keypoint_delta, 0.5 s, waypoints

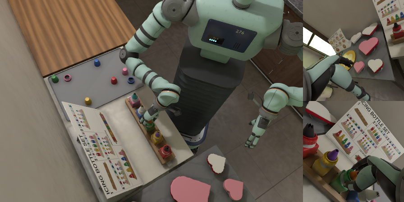R 59 1027 394, 2 100 0, -87 1 -49, 30, tips 14 18 104, 17 61 105, 3 60 104. L 460 892 298, 0 100 0, 31 0 95, 81, tips 13 10 103, 18 -89 104, 3 -90 105. Base. Camera 1137, 6 90 44, 100 -7 0

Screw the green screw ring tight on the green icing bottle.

R502502500486500484505499516t502528490i500481494m501492498 L500500500501500500501500500 B500500500
